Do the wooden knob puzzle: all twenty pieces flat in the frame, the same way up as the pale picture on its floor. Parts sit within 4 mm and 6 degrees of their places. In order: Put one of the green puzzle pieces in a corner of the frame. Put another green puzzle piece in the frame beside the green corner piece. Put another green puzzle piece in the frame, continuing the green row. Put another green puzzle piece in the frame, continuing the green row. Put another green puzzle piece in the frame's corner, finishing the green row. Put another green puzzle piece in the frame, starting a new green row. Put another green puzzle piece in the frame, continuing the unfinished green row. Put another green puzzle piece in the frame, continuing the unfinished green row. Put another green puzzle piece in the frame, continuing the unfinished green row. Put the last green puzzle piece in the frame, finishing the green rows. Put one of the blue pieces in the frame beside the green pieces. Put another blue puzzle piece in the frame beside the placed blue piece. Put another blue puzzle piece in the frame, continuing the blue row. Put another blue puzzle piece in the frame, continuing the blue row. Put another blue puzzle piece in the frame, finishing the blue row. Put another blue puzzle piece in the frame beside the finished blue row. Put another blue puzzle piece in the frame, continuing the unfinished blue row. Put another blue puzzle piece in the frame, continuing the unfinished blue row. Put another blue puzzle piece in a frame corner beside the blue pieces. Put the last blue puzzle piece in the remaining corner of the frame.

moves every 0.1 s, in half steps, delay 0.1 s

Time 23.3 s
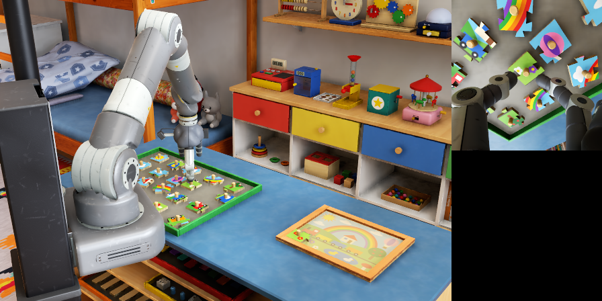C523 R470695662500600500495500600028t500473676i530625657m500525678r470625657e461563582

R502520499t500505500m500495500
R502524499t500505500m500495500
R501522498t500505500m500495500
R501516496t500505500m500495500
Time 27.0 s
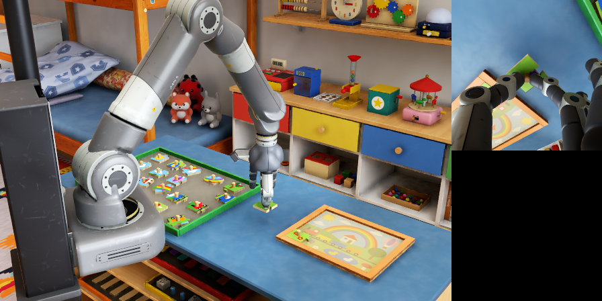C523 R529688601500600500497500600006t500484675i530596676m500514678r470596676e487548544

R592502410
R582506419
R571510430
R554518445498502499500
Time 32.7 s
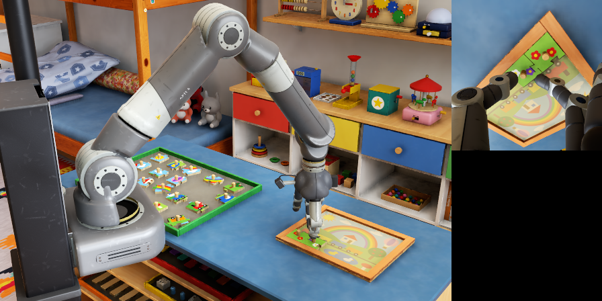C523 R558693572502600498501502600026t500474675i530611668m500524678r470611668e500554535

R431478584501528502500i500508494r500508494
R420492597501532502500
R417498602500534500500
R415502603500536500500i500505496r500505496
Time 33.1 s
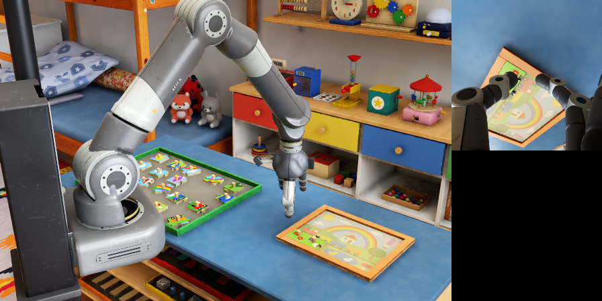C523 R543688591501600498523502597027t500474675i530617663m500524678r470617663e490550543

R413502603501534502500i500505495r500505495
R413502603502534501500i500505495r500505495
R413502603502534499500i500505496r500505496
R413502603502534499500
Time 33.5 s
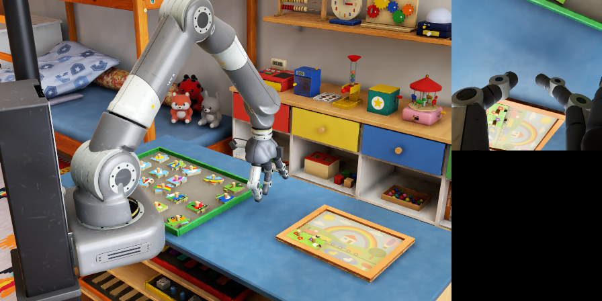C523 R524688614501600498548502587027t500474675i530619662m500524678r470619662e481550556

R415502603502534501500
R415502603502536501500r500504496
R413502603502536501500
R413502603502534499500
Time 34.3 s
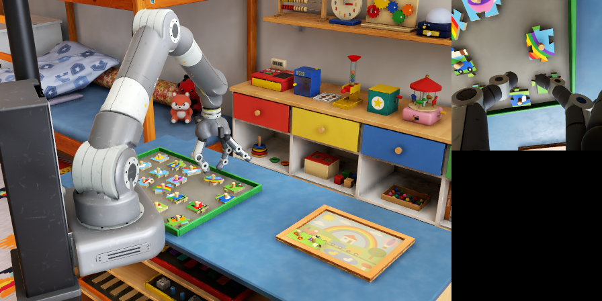C523 R486688662500600499587501550027t500474675i530623659m500524678r470621660e460562581

R415502603502534499500
R414502599502534499500r500503497
R419502593502532499500i500503497
R430506582504528501500
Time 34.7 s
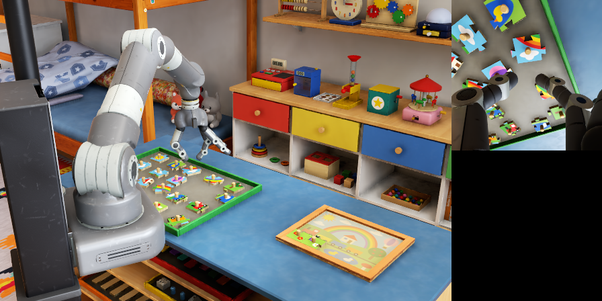C523 R468688685500600498597501525027t500474675i530622659m500524678r470620661e449576594

R442510569504524501500r500503497
R453518549502518499500
R465526534502514499500r500503497
R482528517r500503497
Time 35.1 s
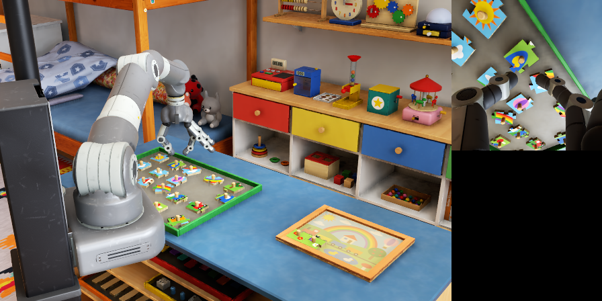C523 R456691700500600499600500508027t500474675i530623659m500524678r470618663e443594602

R495522503502502501500r500503497
R499512496r500503497
Rr500505496
hold
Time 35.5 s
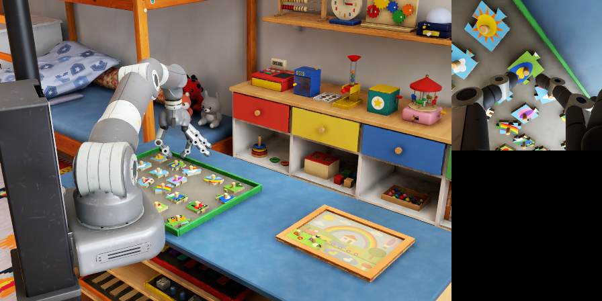C523 R454695702500600499600500506027t500474675i530623659m500524678r470616665e442602604

hold
Rr500505495
Rr500504496
Rr500504496
Rr500503497
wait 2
R500508494t500504501i500502498m500495500r500505495
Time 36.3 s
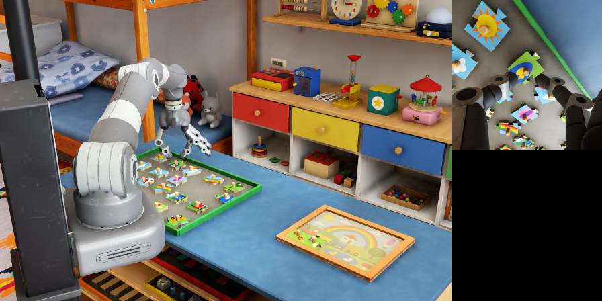C523 R454695702500600500600500506027t500474675i530623659m500524678r470619662e442601604

R500518494
R502524491t500504500m500494500
R502522491t500506500m500494500
R500518492t500506500m500494500
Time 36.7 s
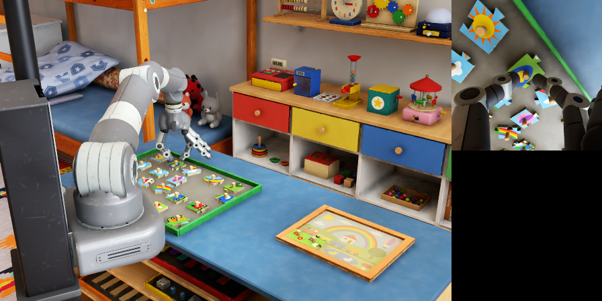C523 R454698702500600499600500506019t500477676i530622660m500519678r470619662e442603605

R500512492t500505500m500494500
R500506492t500506500m500494500
R502502491t500502499m500497498
Rt500506497i500501499m500490495r500503497
Rt500510495i500497503m500484492r500499501
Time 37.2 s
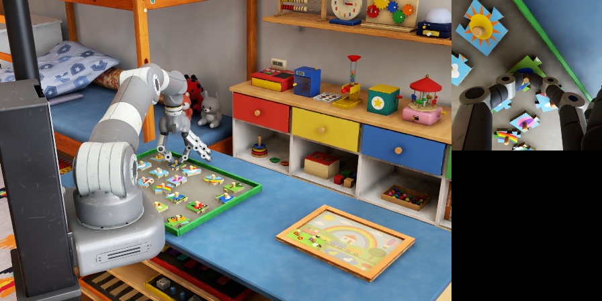C523 R454701702500600500600500506008t500482677i530622660m500514679r470619662e442605605

Rt500511495i500493506m500482492r500495504
Ri500492506r500494504
R500494492i500492506r500494505
R500486492i500493505r500493505
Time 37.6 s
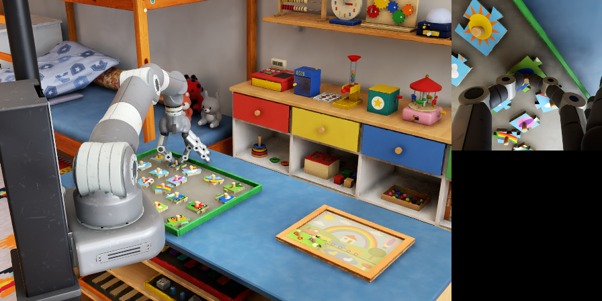C523 R454701702500600500600500506006t500484675i530615665m500513678r470614666e442605605

R502474491i500494504r500492505
R502468491r500495503
R500468494
R500476492i500497502r500497502
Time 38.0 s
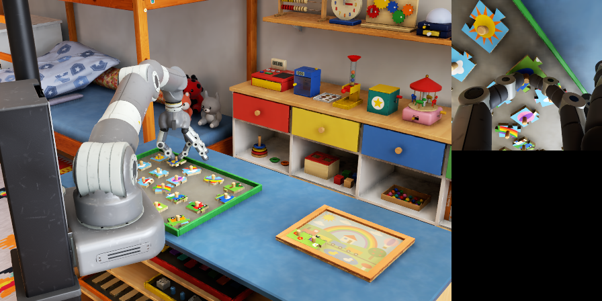C523 R454696702500600500600500506006t500484675i530607671m500513678r470605672e442602604

R502488491
R502496491
hold
Ri500500499r500501499
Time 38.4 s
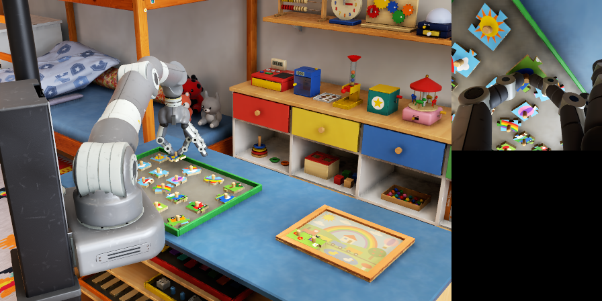C523 R454692702500600500600500506006t500484675i530605672m500513678r470602674e442600604

R502498491
R507494486500498500500i500499500r500500499
R515488478500496500500i500494503r500498501
R528484466500490500500r500496502
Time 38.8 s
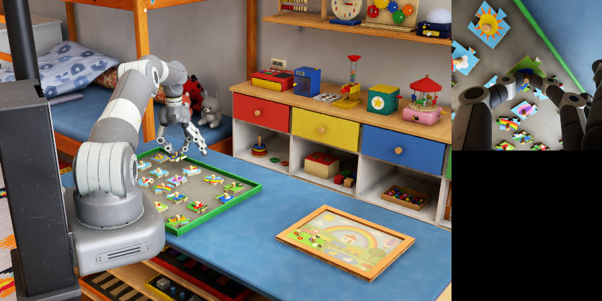C523 R455692702500600500600500508006t500484675i530603672m500513678r470602673e442599604

R541486450500486500500i500494503r500495502
R555490432502480499500
R566492419500476500500i500497501r500497501
R577494408500472500500r500497501
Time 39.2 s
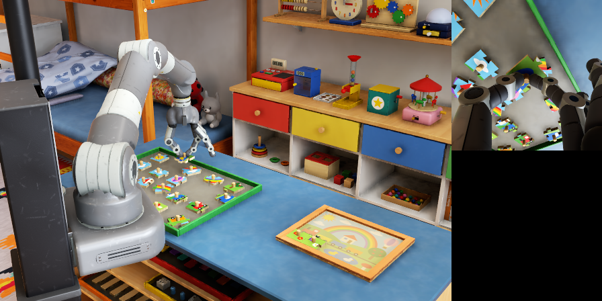C523 R464689690500600500598500520006t500484675i530597676m500513678r470597675e445584598

R583500400500470500500
R586500395498468501500
R584500395498468501500
R587502397498470501500
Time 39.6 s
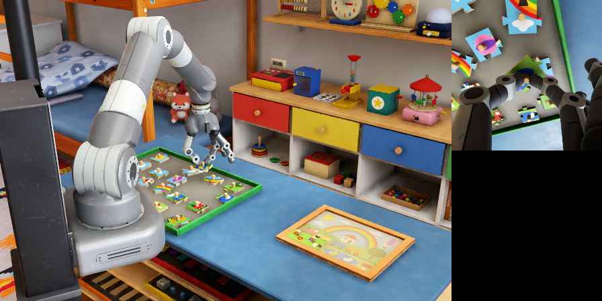C523 R482688668500600501590500543006t500484675i530595676m500513678r470594676e455567587

R586502395498468501500
R587500397498468501500
R587500397498470501500
R587502397498470501500
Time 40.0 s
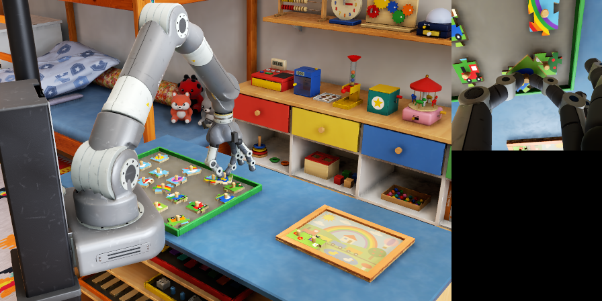C523 R500688645500600500577500563006t500484675i530595676m500513678r470594676e466557575

R587502397500468500500
R587500397500468500500
R585500397498468501500
R587502397498470501500
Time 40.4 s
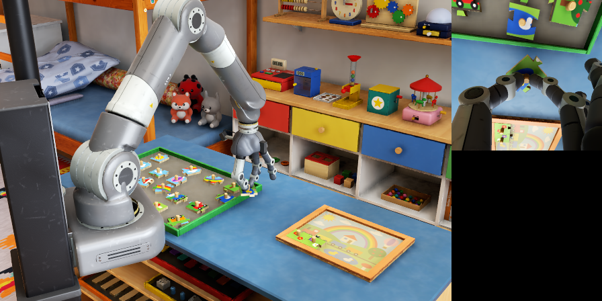C523 R519688623500600501559500580006t500484675i530595676m500513678r470594676e476552562

R587502397500470500500
R587502397500468500500e536500464
R587502397498468501500
R585502397498470501500
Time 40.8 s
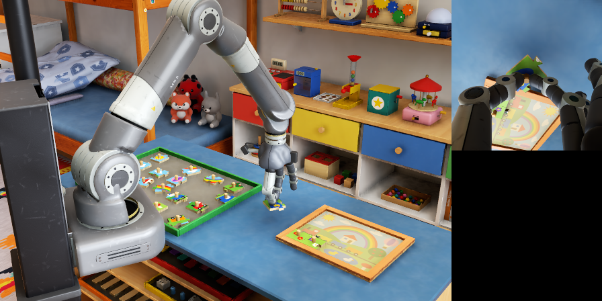C523 R537688600500600500538500592006t500484675i530595676m500513678r470594676e486550550

R587504397498470501500
R585504397500470500500
R581502405500470500500
R573504415499472498500
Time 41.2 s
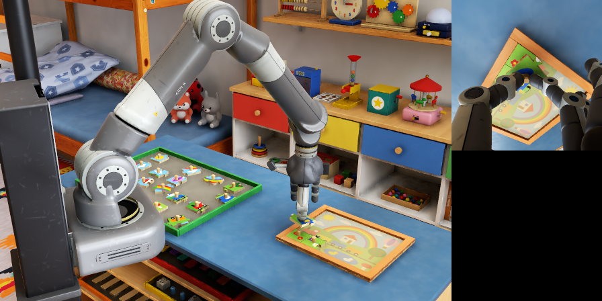C523 R556688577499600500516500599006t500484675i530595676m500513678r470594676e495551538

R561510426499478498500
R547518444500484500500
R536522457500488500500
R524524473499492498500
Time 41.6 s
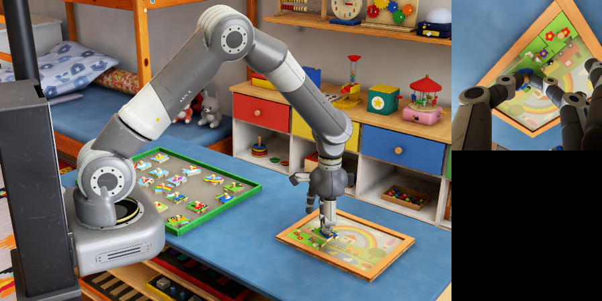C523 R567691563499600500500500600006t500484675i530595676m500513678r470594676e503555529

R511520487499496498500
R503514495
R503506497
hold
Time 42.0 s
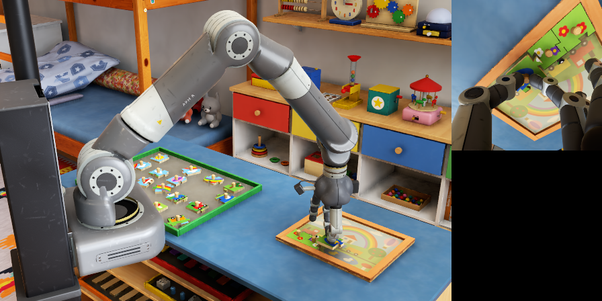C523 R570694560500600500497500600006t500484675i530595676m500513678r470594676e506557527

hold
R499510498
R499520498
R501522498
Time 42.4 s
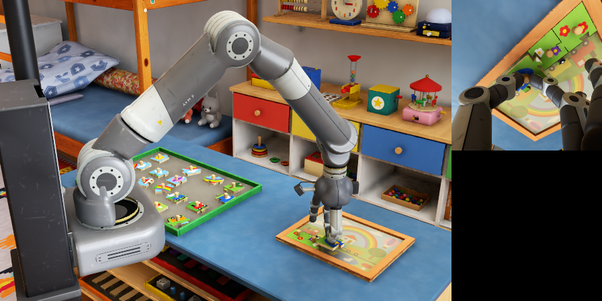C523 R570695560500600500497500600006t500484675i530595676m500513678r470594676e506558527

R501520498
R499516498
R502514499
R502514499
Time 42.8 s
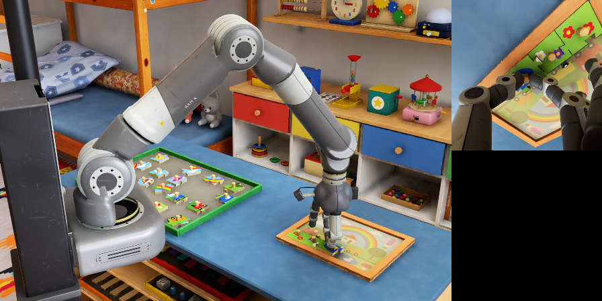C523 R570699560500600500497500600006t500484675i530595676m500513678r470594676e508560528

R499514498
R499514498
hold
hold
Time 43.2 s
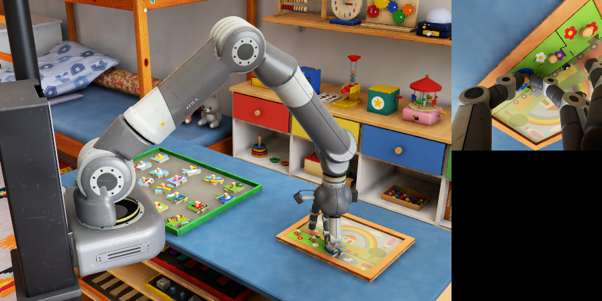C523 R569701560500600500497500600006t500484675i530595676m500513678r470594676e509561528

Rt500507497m500487494
Rt500502499m500495498
Rt500499500m500501500
Rt500498500m500502500
R501500498501498502500t500497500m500503500
R502498499t500496500m500504500
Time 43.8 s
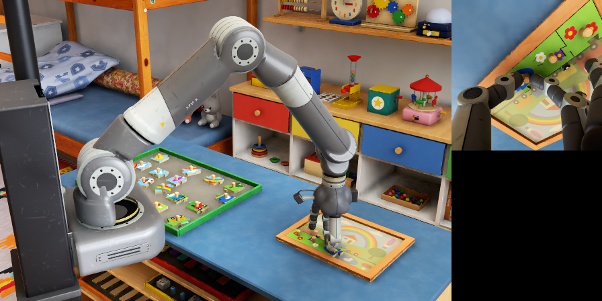C523 R569701560500600500497500600010t500482675i530595676m500515678r470594676e509561528

R502490499t500492500i500514492m500509500r500514493
R497480503500498500500t500494500i500517491r500517491
R487462512500492500500i500516490r500517490
R476450525500484500500t500498500i500514490r500516489
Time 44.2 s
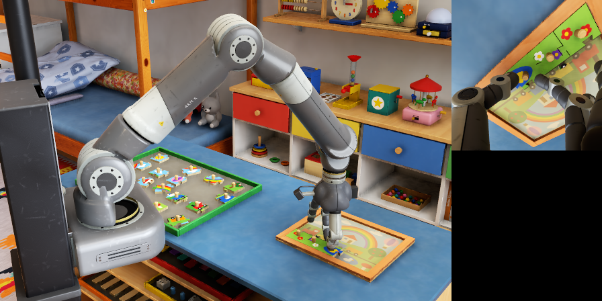C523 R569697561500600500495500600025t500475675i530609669m500523678r470608669e508560528

R453458549500472500500i500513490r500513490
R432474571500458500500i500509494r500509493
R417488586500450500500i500506496r500505496
R412496591500446500500
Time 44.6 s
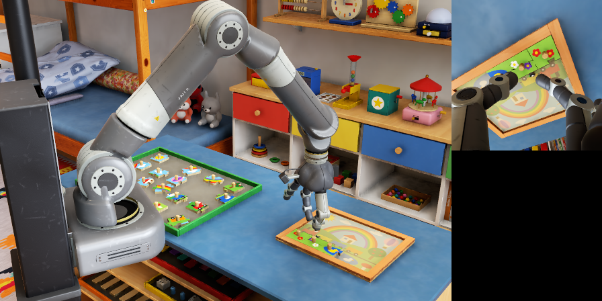C523 R557689574501600500470500595027t500474675i530623658m500525678r470623658e500552529

R410502592501446502500
R410502592501446502500i500501499
R410502592500446500500
R409502594500446500500
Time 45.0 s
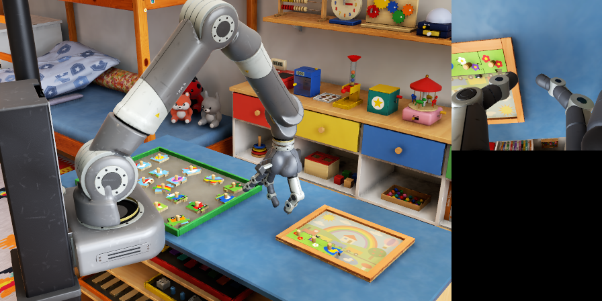C523 R537688595500600500433500575027t500474675i530623659m500525678r470625657e494550536

R408502592501446502500
R410502592501446502500
R414502589500448500500
R419502585500452500500
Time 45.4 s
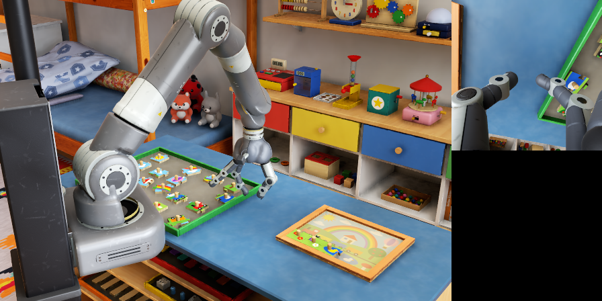C523 R518688616500600500409500541027t500474675i530623659m500525678r470624657e490551546

R428506573501456502500
R439510561502462501500
R454520545502472501500
R467526533502482499500
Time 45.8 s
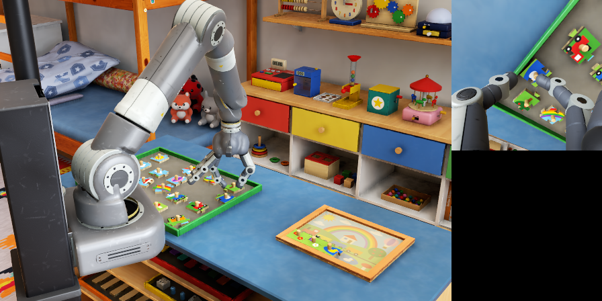C523 R503690632500600500401500510027t500474675i530623659m500525678r470624657e488555555

R482526519500490500500
R494520508500494500500
R498512499
hold
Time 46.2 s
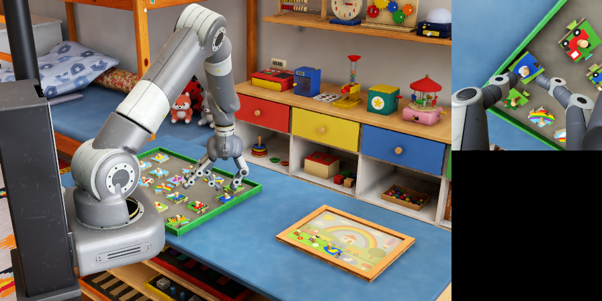C523 R499695636500600499400500503027t500474675i530623659m500525678r470624657e488559561

hold
hold
R502510499t500503500m500496500
R502520499t500504500m500495500
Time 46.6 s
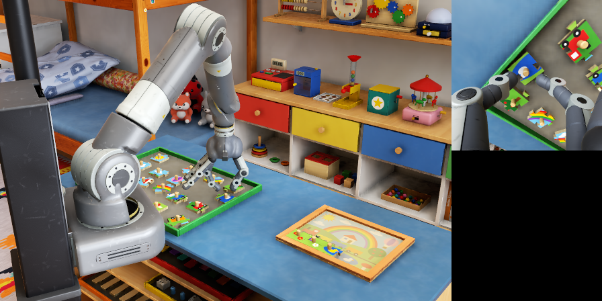C523 R499695636500600500400500503027t500474675i530623659m500525678r470624657e488559560

R502524499m500495500
R501524498t500504501m500495500
R501520498t500504501m500495500
R501514498t500504500m500495500
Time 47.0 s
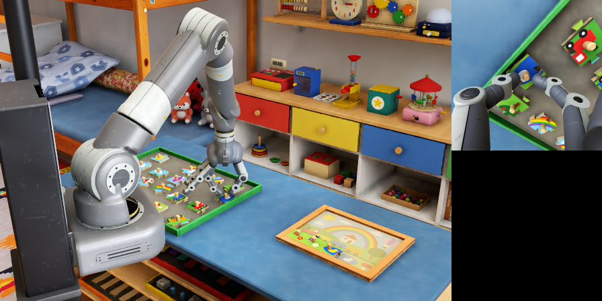C523 R499700636500600499400500503017t500478676i530623659m500518678r470624657e490561562

Rt500505500m500495500
Rt500505500m500495500
Rt500505500m500501500
Rt500502499i500501499m500495498
Rt500506497i500499501m500488495r500497502
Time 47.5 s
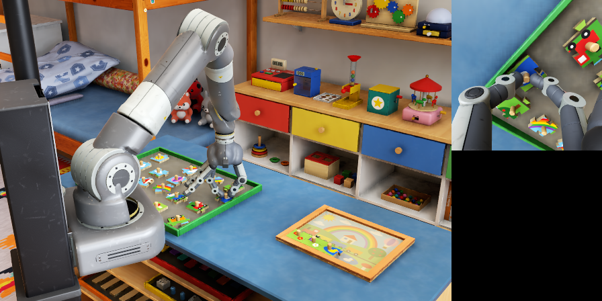C523 R499701636500600500400500503009t500483676i530623659m500516679r470624657e490562563

Rt500509496i500495505m500481492r500493506
R501496498t500510496i500491507r500493506
R501488498t500511495i500492506m500482492r500492506
R501476498i500492506r500492506
R501468498i500492505r500492506
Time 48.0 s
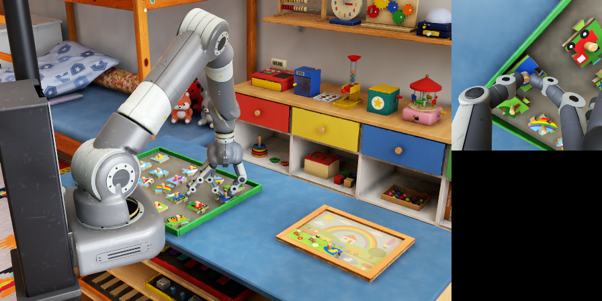C523 R499700636500600499400500503006t500484676i530615665m500513678r470616664e490561562

R501468498i500492505r500492505
R501476498t500510496i500493504
R502488499i500493504
Ri500494503r500494503
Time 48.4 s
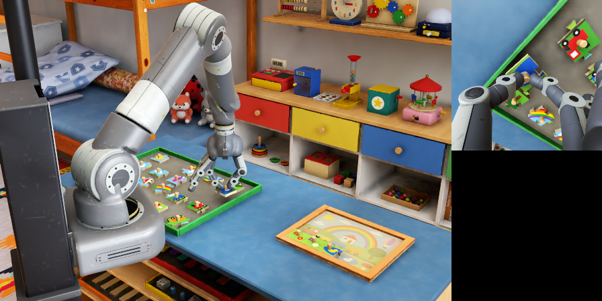C523 R499693636500600500400500503006t500484675i530605671m500513678r470606671e488558560

R499502498i500495503r500493504
R499500498i500496502r500493503
hold
Rr500497501
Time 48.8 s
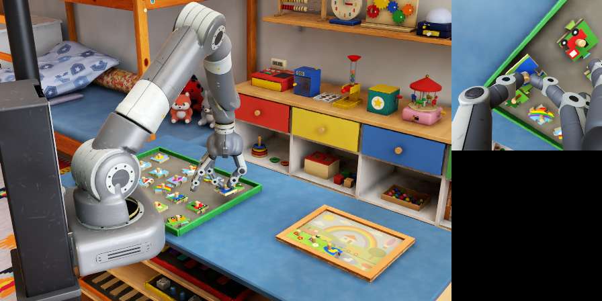C523 R499692636500600499400500503006t500484675i530599675m500513678r470599675e488558560

R505498495502502499500i500498500r500497501
R511492487502506499500
R523486476501512502500i500498501
R539486459501520502500e496492491
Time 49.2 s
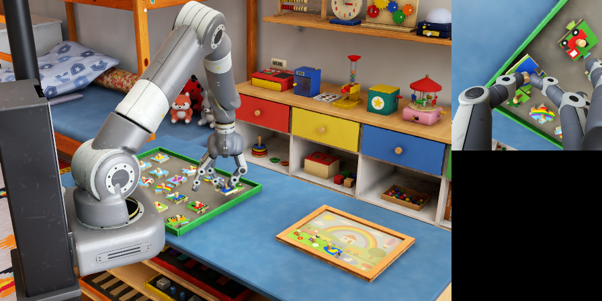C523 R500691635500600500400500505006t500484675i530595676m500513678r470595676e488557558

R559490439500530500500e499488482
R573492423500538500500
R588496411500544500500
R595500405498548501500
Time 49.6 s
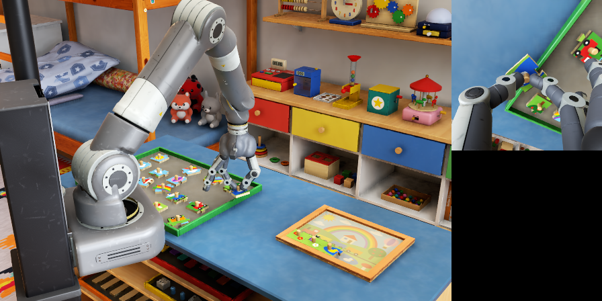C523 R511689623500600500404500526006t500484675i530595677m500513678r470595676e489552550

R596502401498550501500
R598502400500552500500
R600500400500552500500
R598502400500550500500
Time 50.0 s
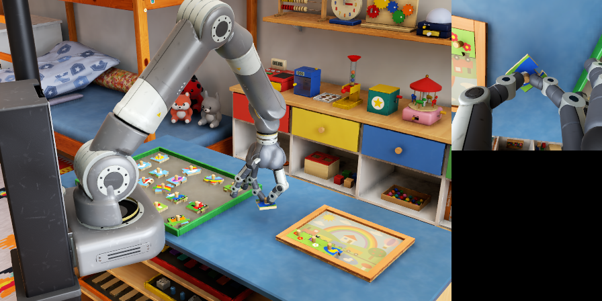C523 R532688601500600500421500561006t500484675i530595677m500513678r470595676e493550540

R596502401500550500500
R596502401498550501500
R596502401498550501500
R595504403499550498500
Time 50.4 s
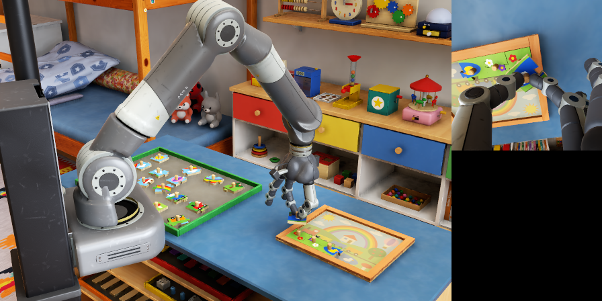C523 R553688579500600500450500586006t500484675i530595677m500513678r470595676e498552531

R588506411499546498500
R578506420500540500500
R564514436500532500500
R549520450499524498500
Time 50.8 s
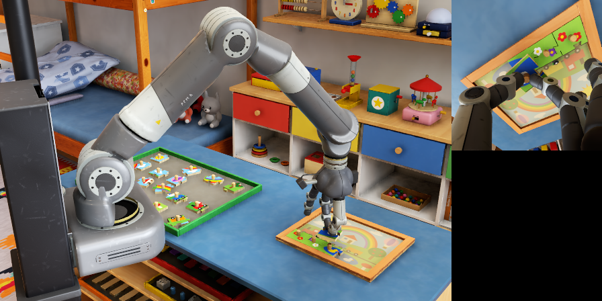C523 R572689559499600500483500598006t500484675i530595677m500513678r470595676e505556524

R532524465499516498500
R518524481499508498500
R508518492500504500500
hold
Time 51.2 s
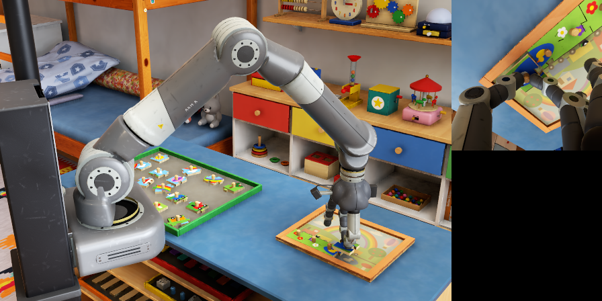C523 R579693551500600500496500600006t500484675i530595677m500513678r470595676e510561522

hold
hold
R502512499
R502520499
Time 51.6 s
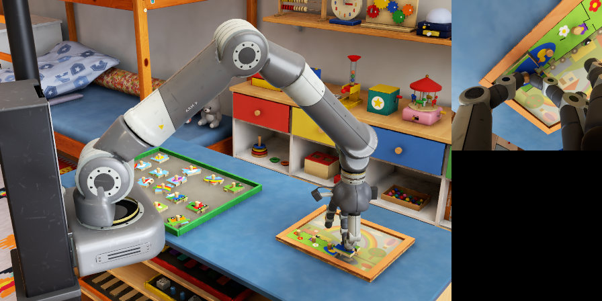C523 R579694551500600500497500600006t500484675i530595677m500513678r470595676e510561522

R501522498
R501518498
R499518498
R502516499
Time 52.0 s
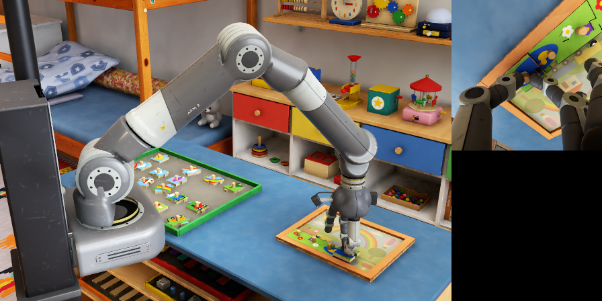C523 R579698551500600500497500600006t500484675i530595677m500513678r470595676e512563523

R502514499
R501516498
hold
hold
